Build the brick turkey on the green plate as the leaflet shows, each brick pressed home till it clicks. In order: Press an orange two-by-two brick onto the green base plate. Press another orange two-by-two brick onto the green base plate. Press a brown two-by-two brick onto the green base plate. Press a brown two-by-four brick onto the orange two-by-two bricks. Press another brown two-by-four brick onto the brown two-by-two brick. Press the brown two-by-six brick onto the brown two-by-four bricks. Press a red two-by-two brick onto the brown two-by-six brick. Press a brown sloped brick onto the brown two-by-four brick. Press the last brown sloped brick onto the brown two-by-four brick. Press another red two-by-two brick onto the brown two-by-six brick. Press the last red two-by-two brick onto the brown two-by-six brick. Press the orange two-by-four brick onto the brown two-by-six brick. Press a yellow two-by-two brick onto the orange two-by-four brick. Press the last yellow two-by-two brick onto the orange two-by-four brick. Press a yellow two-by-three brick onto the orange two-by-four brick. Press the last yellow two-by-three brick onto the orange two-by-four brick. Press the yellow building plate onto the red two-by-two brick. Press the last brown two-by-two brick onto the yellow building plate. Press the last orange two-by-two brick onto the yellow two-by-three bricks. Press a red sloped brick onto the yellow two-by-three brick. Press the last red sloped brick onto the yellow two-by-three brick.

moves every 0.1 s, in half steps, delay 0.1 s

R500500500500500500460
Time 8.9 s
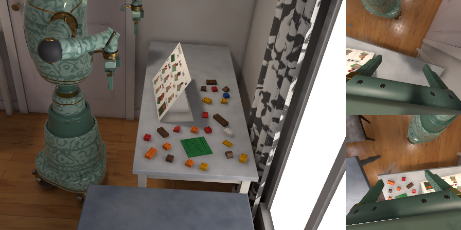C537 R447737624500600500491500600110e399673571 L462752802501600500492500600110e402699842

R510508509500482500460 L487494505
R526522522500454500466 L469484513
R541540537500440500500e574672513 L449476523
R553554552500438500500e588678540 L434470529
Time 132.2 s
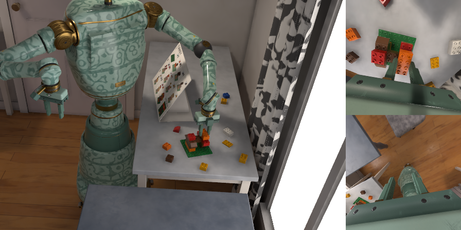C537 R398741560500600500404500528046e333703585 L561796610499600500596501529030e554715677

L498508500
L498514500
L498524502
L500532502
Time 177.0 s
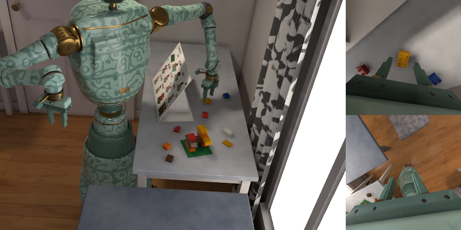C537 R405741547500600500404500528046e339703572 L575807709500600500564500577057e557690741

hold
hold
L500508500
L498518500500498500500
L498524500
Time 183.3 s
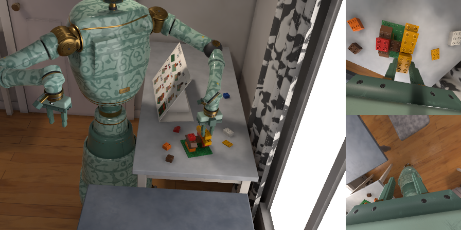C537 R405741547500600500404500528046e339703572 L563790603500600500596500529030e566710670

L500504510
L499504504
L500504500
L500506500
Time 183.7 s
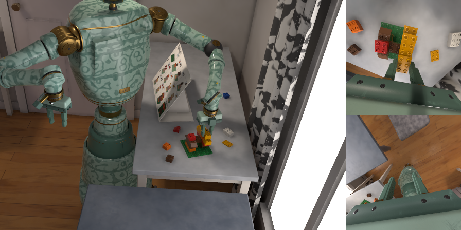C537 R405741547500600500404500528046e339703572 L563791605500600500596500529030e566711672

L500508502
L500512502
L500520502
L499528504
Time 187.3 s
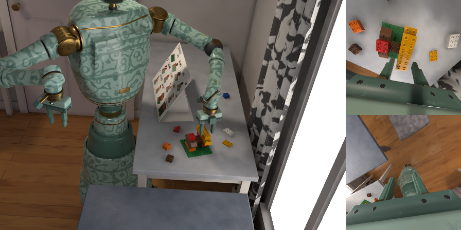C537 R405741547500600500404500528046e339703572 L564788605500600500595500532045e567709673

L577474536500478502500
L583494539500478502500
L579518538502478500500
L571540533502478498500
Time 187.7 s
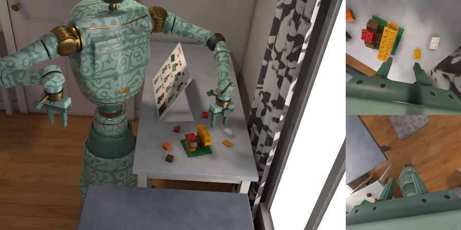C537 R405741547500600500404500528046e339703572 L579782612499600499589501546057e570705681

L555564524500478498500
L535580518500478500500
L518578511500478500500e484534477
L508568503498478498500
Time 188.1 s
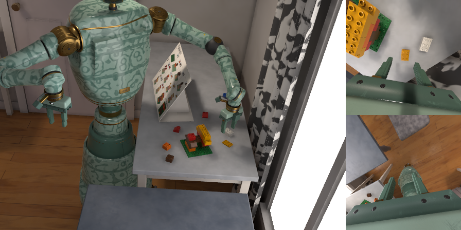C537 R405741547500600500404500528046e339703572 L592795618499600500579501561057e567712680

L502550500498482498500
L498532500500488498500
L498516500500494498500
hold
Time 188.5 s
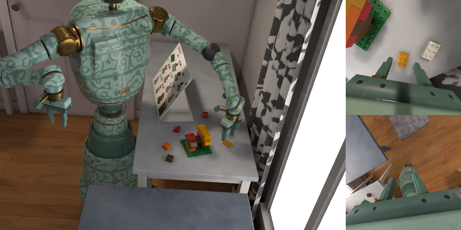C537 R405741547500600500404500528046e339703572 L593806619499600500570500571057e564717675

hold
hold
hold
L510500490500502500500
L520502479
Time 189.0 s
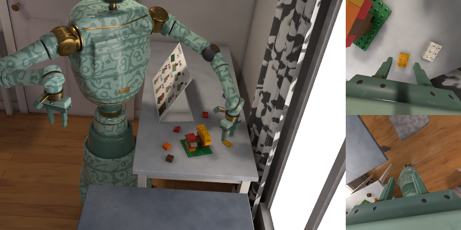C537 R405741547500600500404500528046e339703572 L593807618500600500570500572057e564718673

L515502484500502500500
hold
hold
hold
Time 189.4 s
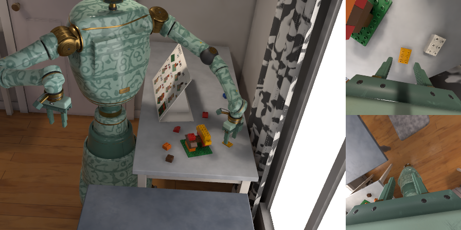C537 R405741547500600500404500528046e339703572 L596807616499600500571500571057e562719670

hold
L500498500
hold
hold
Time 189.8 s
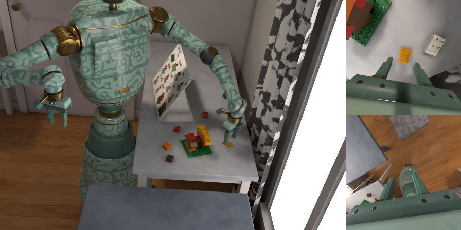C537 R405741547500600500404500528046e339703572 L596807616500600500571500571057e562719670

L500508500
L500516502
L500520502
L500520500
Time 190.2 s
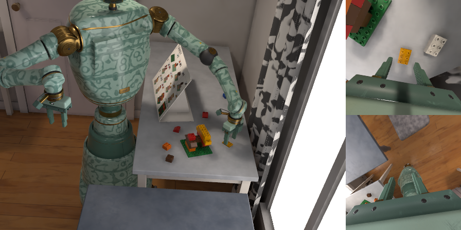C537 R405741547500600500404500528046e339703572 L596809616500600500571500571057e561720669

L498516500
L500512500
hold
hold
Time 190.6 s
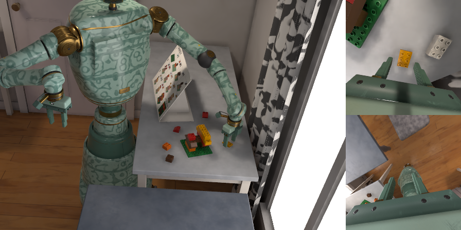C537 R405741547500600500404500528046e339703572 L596813616500600500571500571057e559722666

hold
L500502500
L500506500
L498510500
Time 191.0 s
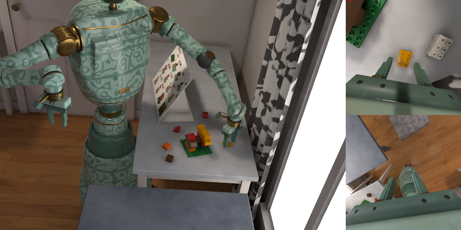C537 R405741547500600500404500528046e339703572 L596813616500600500571500571057e559723666

L498510500
L500508502
L502504502
L500500500
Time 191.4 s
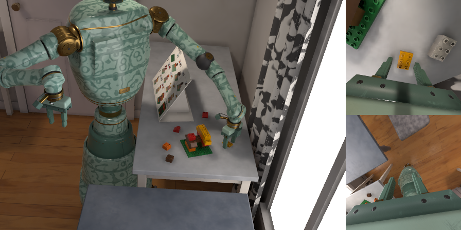C537 R405741547500600500404500528046e339703572 L596815616500600500571501571058e557724665

L500500502
hold
hold
hold
hold
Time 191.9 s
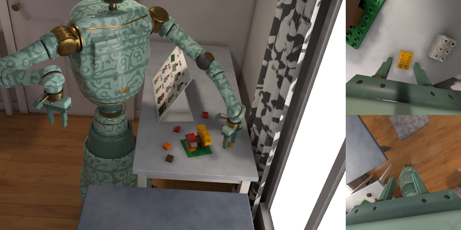C537 R405741547500600500404500528046e339703572 L596815616500600500571500571058e557724665

L502498502500500500460
L502496502500500500460
L500496500500500500460
L498498500500500500490
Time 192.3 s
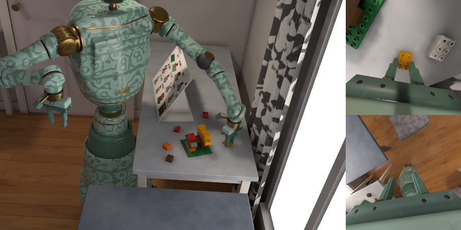C537 R405741547500600500404500528046e339703572 L596815616500600500571500571031e558724665

L498498500500500500490
L500498500500500500490
hold
hold
hold
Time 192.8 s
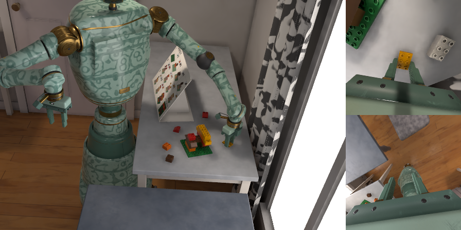C537 R405741547500600500404500528046e339703572 L596815616500600500571500571031e558724665

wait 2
L500476500500494500500
L498450500500484500500
L494428501500474500500
L488414500500468500500
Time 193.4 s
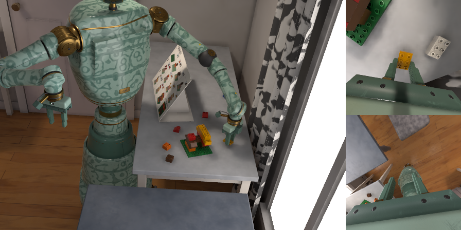C537 R405741547500600500404500528046e339703572 L596809616500600500566500575031e561720669

L476410496500466502500
L463416493500464502500
L445428490502464502500
L429442486502464502500e512460510
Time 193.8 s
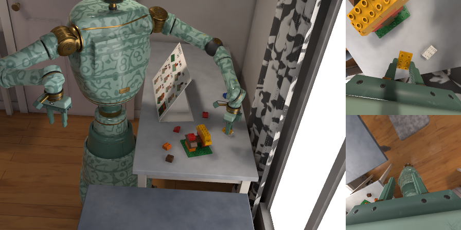C537 R405741547500600500404500528046e339703572 L591791615501600499545501589031e568710679

L418460484500466502500
L412476483500466502500
L408492482500464500500
L406502482500464500500
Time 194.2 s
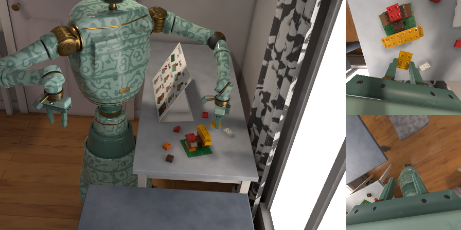C537 R405741547500600500404500528046e339703572 L573781611500600499520501598031e570703680

L406508482500464502500
L410514482500466502500
L427526485500466500500
L449536489500466500500
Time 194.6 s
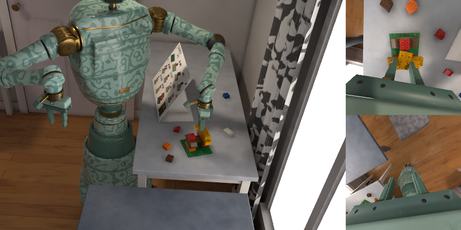C537 R405741547500600500404500528046e339703572 L553783607500600499493501600031e568704673

L472534495500474500500
L492526501498482500500
L498514502498490502500
hold
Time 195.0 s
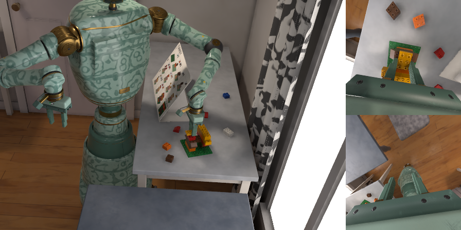C537 R405741547500600500404500528046e339703572 L546790606501600499473501596031e566708669

L500500500500500500500
hold
hold
hold
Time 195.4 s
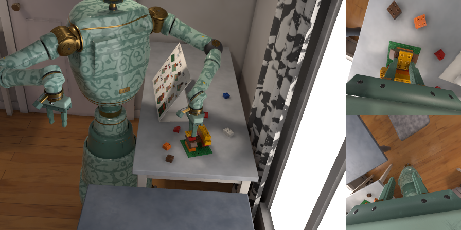C537 R405741547500600500404500528046e339703572 L546791606500600499471501596031e566709669

hold
L500502502
L500506502502498502500
L500508502
L500506500
L500504500
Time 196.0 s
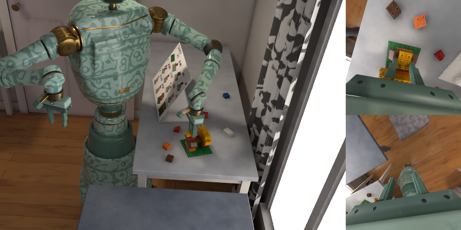C537 R405741547500600500404500528046e339703572 L546793606499600500470500596031e565710669

L498504500
L500508502
L500510502
L500514502
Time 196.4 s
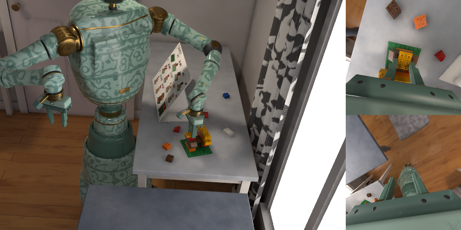C537 R405741547500600500404500528046e339703572 L546794606499600500471500596031e565710669

L500518502
L500516502
hold
hold
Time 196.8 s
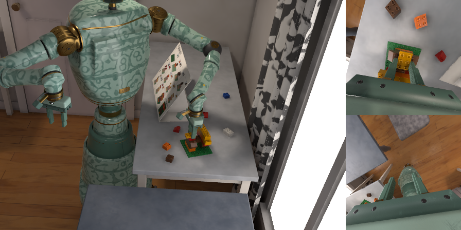C537 R404741547500600500404500528046e339703572 L546794606499600500471500596031e565711669

L500510500
L500504500
hold
L500502500500500500514
L500500502
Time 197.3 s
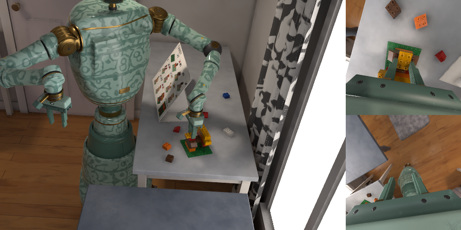C537 R405741547500600500404500528046e339703572 L546794606499600500470500596031e565711669

hold
L500498500
L500492500
L498472500500506500500
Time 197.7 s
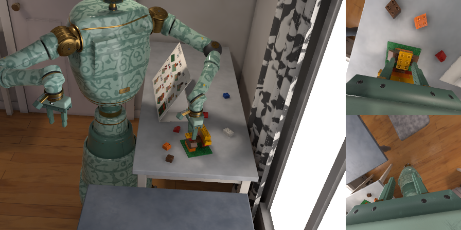C537 R405741547500600500404500528046e339703572 L546794606499600500471500596045e565710669

L488456500500512500500
L454468496500522500500
L419494488500530500513
L407520472500534500500
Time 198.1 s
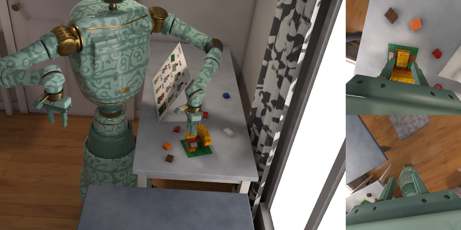C537 R405741547500600500404500528046e339703572 L539788605499600500483500599045e564708666

L415536455500534500500
L439542432500534500500
L461542418500534500500
L476546427500534500500
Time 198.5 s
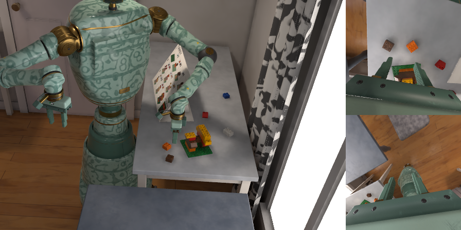C537 R405741547500600500404500528046e339703572 L523796593499600501509500600058e552716650

L485546445498534500500
L493540468496528499500
L500530490498520500500
L502516498498510500500
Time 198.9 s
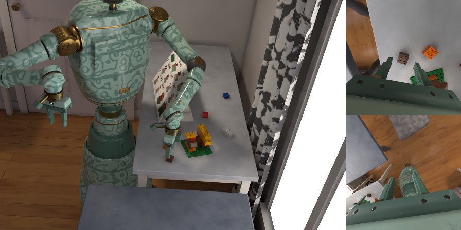C537 R405741547500600500404500528046e339703572 L520804583500600501530500595058e544721644

L502506500
hold
hold
hold
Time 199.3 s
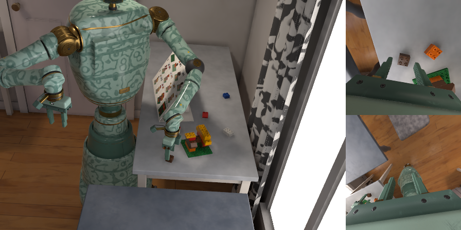C537 R405741547500600500404500528046e339703572 L520807582500600500535500594058e543723644

L504510501
L506522501500502500500
L502524502
L500520500
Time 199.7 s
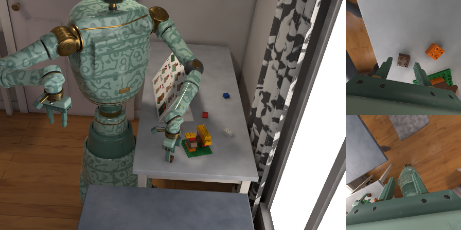C537 R405741547500600500404500528046e339703572 L521810583500600500535500594058e542724644

L500514500
L500510502500500500460
L500506500500500500460
L500502500500500500460
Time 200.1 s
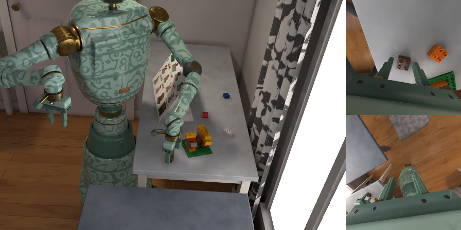C537 R405741547500600500404500528046e339703572 L521813583500600500535500594037e541726644

L500500500500500500490
L500500500500500500490
L500500502500500500490
hold
hold
L500500500
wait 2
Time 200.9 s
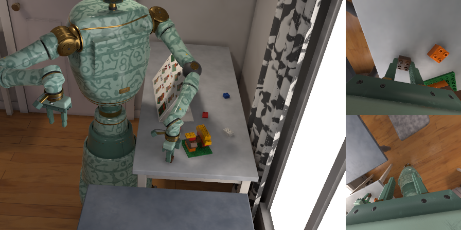C537 R405741547500600500404500528046e339703572 L521813583500600500535500594031e540726644

hold
L502482500500506500500
L504462501500514500500e522472502
L520446503500522500500
L536442504500530500500
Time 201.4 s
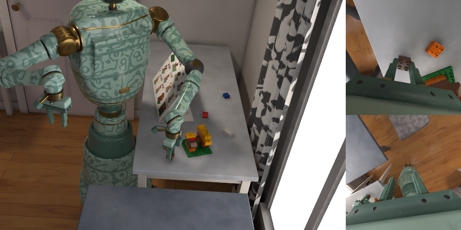C537 R405741547500600500404500528046e339703572 L522808583500600500542500591031e543723644

L554446507500534502500
L563454511502536500500
L562458517502534500500
L558458526502534500500
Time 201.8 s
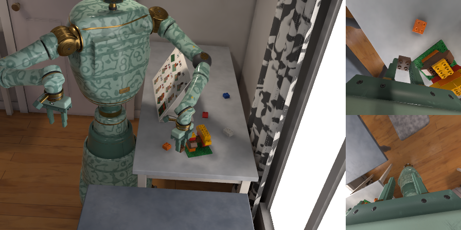C537 R405741547500600500404500528046e339703572 L534796585500600500564500576031e551716649

L548458539500534500500
L538460551500534500500
L528464562502534500500
L517470566502534500500
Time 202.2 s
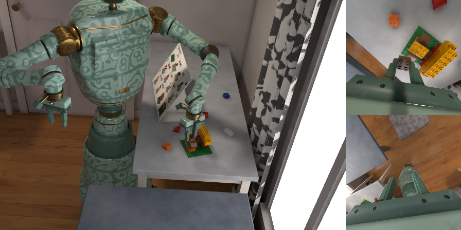C537 R405741547500600500404500528046e339703572 L543787594500600499582501557031e560711659

L512486559502536500500
L508504546502534500500
L504516525502524502500
L501520508500514502500
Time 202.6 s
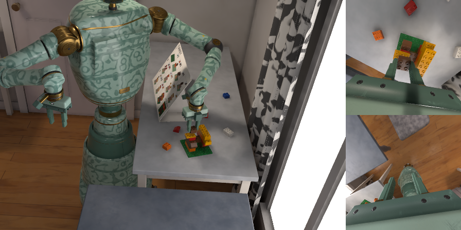C537 R405741547500600500404500528046e339703572 L546786606499600500594501534031e566709670

L500514502500506500500
L500504500500502498500
hold
hold
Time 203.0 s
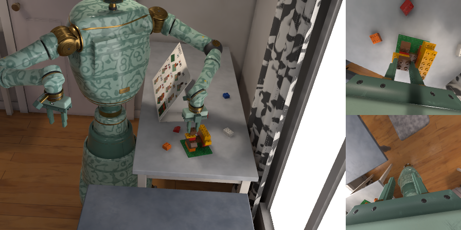C537 R405741547500600500404500528046e339703572 L546788606499600500596500529031e566710671

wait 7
L498502498
L498506498500498500500
L498506500
L498504500
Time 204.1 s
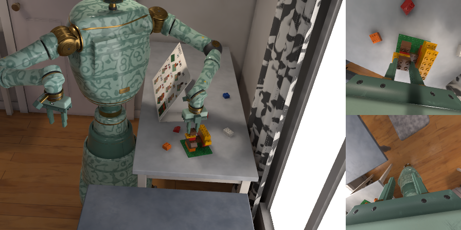C537 R405741547500600500404500528046e339703572 L546789605499600500595500530031e565711670

L500504500
L500506502
L500508502
L500510502
